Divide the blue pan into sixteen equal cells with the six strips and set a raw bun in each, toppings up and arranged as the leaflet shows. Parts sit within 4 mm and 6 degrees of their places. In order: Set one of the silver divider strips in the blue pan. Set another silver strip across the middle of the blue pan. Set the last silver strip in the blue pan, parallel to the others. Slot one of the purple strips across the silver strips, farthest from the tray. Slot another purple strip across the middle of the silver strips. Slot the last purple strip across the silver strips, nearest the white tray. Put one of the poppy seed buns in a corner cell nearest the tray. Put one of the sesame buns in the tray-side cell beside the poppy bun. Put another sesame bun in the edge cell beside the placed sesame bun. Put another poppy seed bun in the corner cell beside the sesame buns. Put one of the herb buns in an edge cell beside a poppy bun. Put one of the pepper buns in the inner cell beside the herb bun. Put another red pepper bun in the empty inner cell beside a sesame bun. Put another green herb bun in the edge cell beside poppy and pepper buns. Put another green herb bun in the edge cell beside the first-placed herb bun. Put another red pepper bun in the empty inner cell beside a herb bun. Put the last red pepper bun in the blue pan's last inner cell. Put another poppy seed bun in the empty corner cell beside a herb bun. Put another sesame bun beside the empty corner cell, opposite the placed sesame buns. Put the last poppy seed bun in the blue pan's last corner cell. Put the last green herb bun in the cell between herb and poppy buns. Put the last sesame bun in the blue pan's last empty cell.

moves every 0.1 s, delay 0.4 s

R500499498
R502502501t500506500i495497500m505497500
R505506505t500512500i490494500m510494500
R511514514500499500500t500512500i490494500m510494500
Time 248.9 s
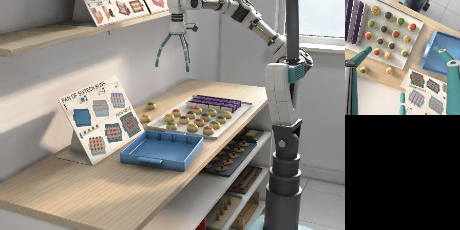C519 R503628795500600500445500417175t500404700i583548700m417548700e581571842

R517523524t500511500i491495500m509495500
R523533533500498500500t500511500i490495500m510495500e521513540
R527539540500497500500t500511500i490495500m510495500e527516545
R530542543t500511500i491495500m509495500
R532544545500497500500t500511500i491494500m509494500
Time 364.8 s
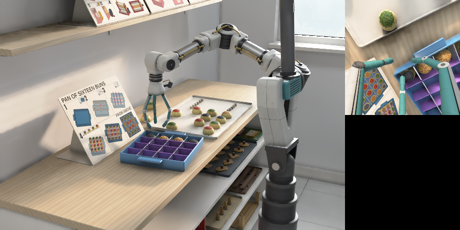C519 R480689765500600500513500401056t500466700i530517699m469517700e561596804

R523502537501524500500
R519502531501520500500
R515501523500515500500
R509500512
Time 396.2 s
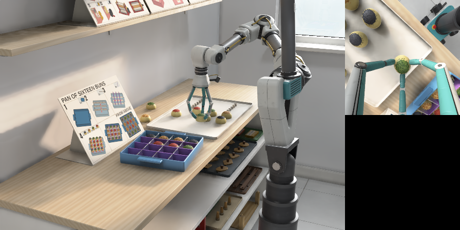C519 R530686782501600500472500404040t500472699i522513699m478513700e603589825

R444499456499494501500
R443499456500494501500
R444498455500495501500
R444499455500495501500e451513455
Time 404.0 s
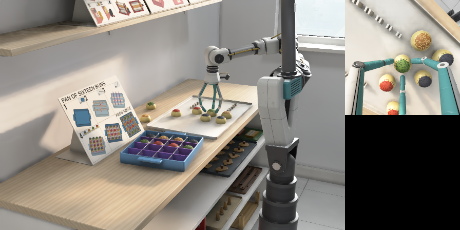C519 R547699841500600500467500406050t500468699i526516699m473516699e639611835

Rt500505500i496497500m504498500
hold
Rt500499500i500499500m500500501
Rt500503499i494497498m505497499
Rt500507498i490494497m509494497
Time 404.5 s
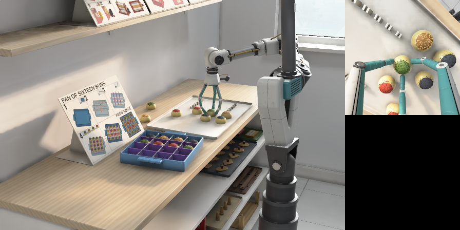C519 R547700841500600500467500406048t500469699i526515700m473515699e638612835

Rm509495497
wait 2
R500492498
R500484498
R499470496
R499461491500501500500
R495463478
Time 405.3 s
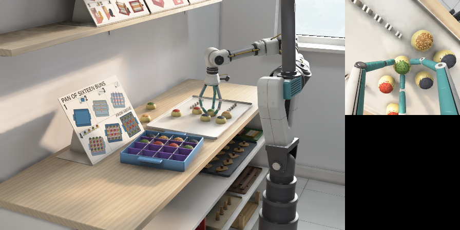C519 R547700841499600501467500406043t500472699i524514699m476514699e638612835

R491472463500502499500e490486498
R486484447500503499500e482484498
R482492436500504499500e476483498
R481497430500504500500e472485498
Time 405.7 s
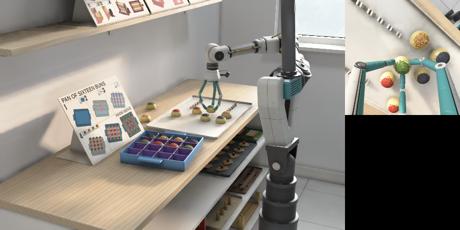C519 R547693840499600501467500406042t500472699i523513699m476514699e639610835

R481498427499504500500e468485497
R481499427499504500500e462484495
R481499427499504500500e459483493
R480499427499504500500t500506499m506495499e456483491
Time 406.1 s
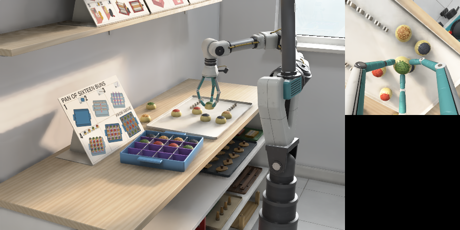C519 R543686826500600501464501407042t500472699i523513699m477514699e634605834

R480499427499504500500e453482488
R481499427499504500500e450484485
R480499427499504500500e449483482
R481499427499504500500e446486478
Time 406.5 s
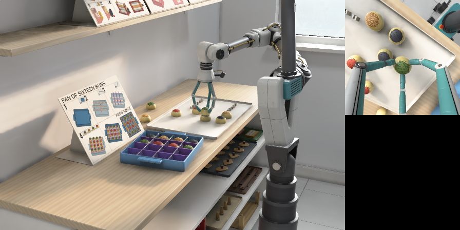C519 R537686803500600501460501408041t500472699i522513699m477514699e622599832

R481499427i494495498e446485474
R481499427499504501500e445488470
R481499427499504501500e446488466
R481499427499504500500e446490463
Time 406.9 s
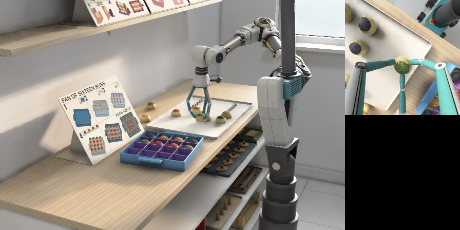C519 R530686780500600501456501410041t500472699i522513699m476513699e604592827

R480498427500504500500e447491459
R480499427500504500500e448493455
R480499426499504500500e452495454
R481499427499504500500e454497450
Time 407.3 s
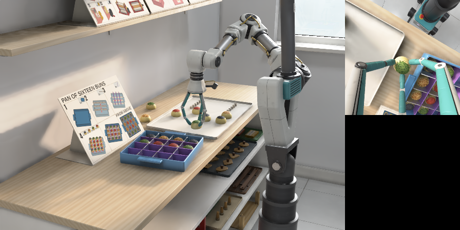C519 R523686757500600500452501412041t500473699i522513699m477513699e585587817

R481499428499504501500e458499449
R482499431e462501449
R484499436499503501500e467503452
R487499450e476503463
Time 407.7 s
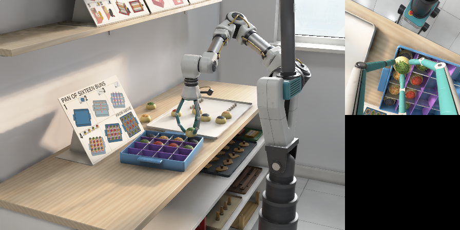C519 R516686733501600501448501415040t500473699i522513699m477513699e567583802

R491499464500502500500
R495499480
hold
hold
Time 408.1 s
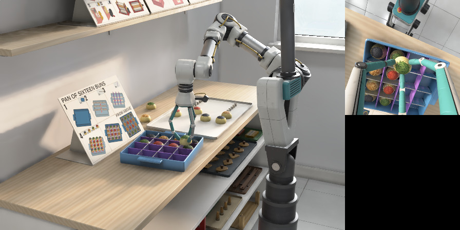C519 R510686711500600500445501417040t500473699i522513699m477513699e554583785

R501499499499500501500
hold
hold
R500499499500500500500
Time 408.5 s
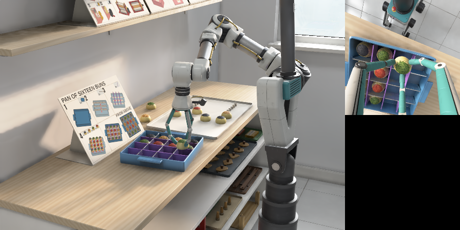C519 R508686702501600501443501418040t500473699i522513699m477513699e549583777

R500501499
R501503499
R502508500
R503512500
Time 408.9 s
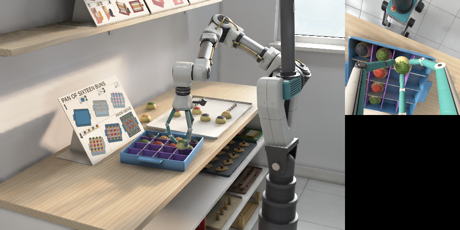C519 R508686702500600500443500418040t500473699i522513699m477513699e550583778

R502515500
R502516500
R501515499
R501512499
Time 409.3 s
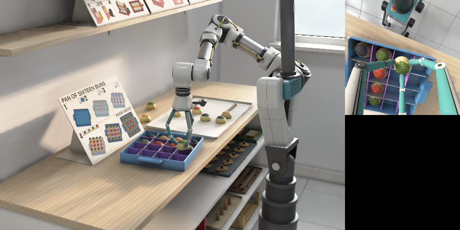C519 R508687702500600500443500418040t500473699i522513699m477513699e549584778

R501508499t500503499i497498499m503498499
R500503499t500499500i500500501m500500501
Ri501500500m499501500
Rt500498500i501501500m499501500
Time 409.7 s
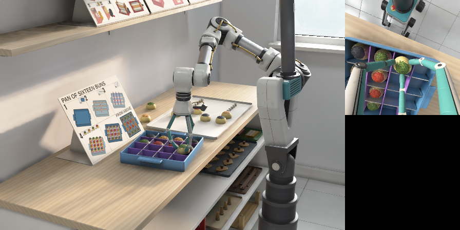C519 R508692702500600500443500418040t500473699i522513699m477513699e548586778

Rt500496501i504503500m496502500
hold
Rt500498500
Rm498501500
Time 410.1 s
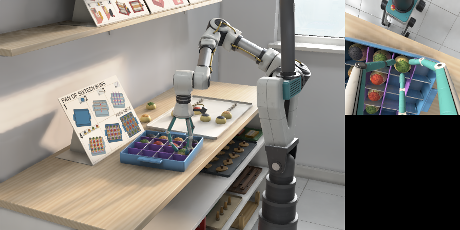C519 R508694702500600500443500418041t500472699i523513699m477513700e548587778

Rt500499500i501500500
Rt500499500m498502500
R500496499t500495500i503501500m496503500
R500490500i503502500m495504500
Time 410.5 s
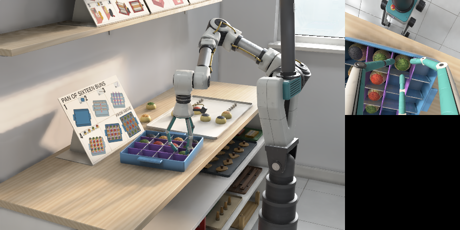C519 R508694702500600500443500418048t500469699i526515699m474515700e548587778

R500484507t500494501e508492507
R500481519t500499501m499501500e514490516
R499483535t500501500m501499500
R498489551t500502500
R497496562
R497500569e530506547
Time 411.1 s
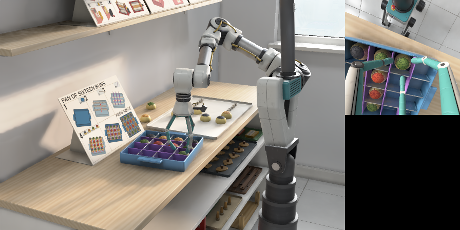C519 R508692703500600500443500418057t500464699i529517699m469518699e548586779

R497501571e532507545
R497500571e533506541
R497501571
R497501571
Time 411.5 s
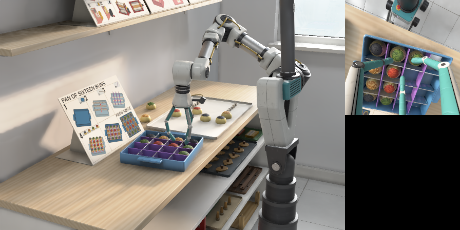C519 R508688717500600499443499418056t500465700i530517699m470517699e556585790

R496501571
R497501571e533511531
R496501571
R497500571
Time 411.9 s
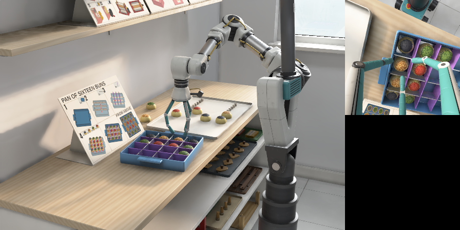C519 R506688741500600499443499418056t500465700i530517699m470517699e567587804

R496500571
R497501571e526513520
R497501572e523512517
R497501571e520511514
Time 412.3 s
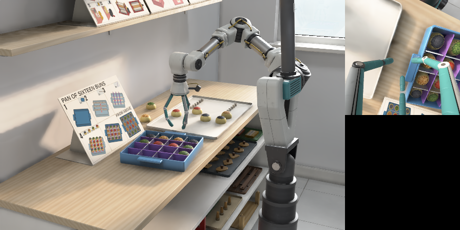C519 R505689764500600499443499418056t500465700i530517699m470517699e578591815

R496500571
R497501571
R496500571
R497500571e506512507
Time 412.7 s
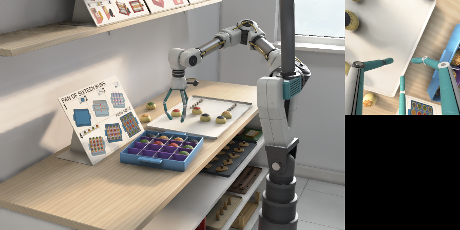C519 R504690788500600499443499418056t500465700i530517699m470517699e587595822

R497500569
R497500565
R498500555
R499500541
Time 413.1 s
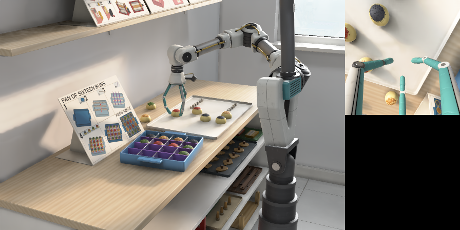C519 R503690809500600499443499418056t500465700i530517699m470517699e592599826

R499499525
hold
hold
hold
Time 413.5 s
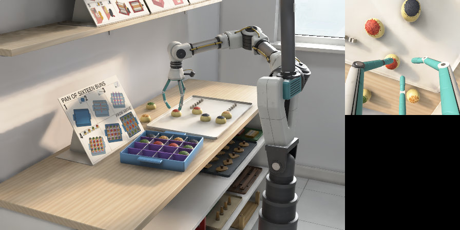C519 R502691834500600499443499418056t500465700i530517699m470517699e593603828

R500498499501500500500
hold
R500499498
R501502498
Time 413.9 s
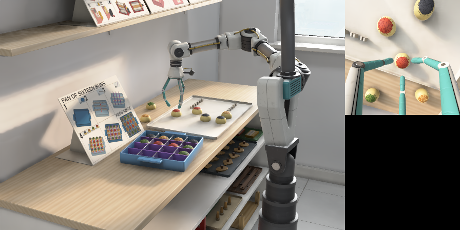C519 R502691841500600499443500418056t500465700i530517699m470517699e592605828

R501505498
R501510498
R501514498e497505500
R501517498
R500516498t500503500i498499500m502499500
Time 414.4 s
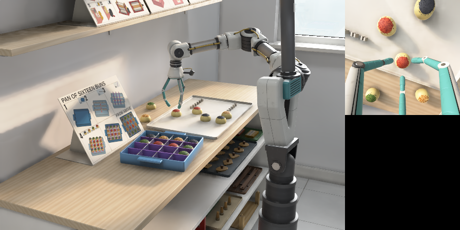C519 R502691841500600500443500418056t500465700i530517699m470517699e592604828

R501514499t500504499i496498499m504498499
R500510499t500508498i491495498m509495498
R501506499t500501500i499499500m501499500
Rt500498501i502501501m498501501
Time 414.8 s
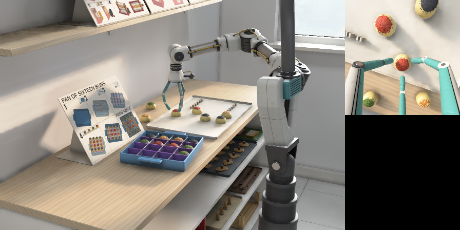C519 R502696840500600500443500418056t500466700i530517699m470517699e592606828

Ri504502502
Rt500502501i499499501m501499501
Rt500505500i496498500m504498500
Rt500506500i495497500
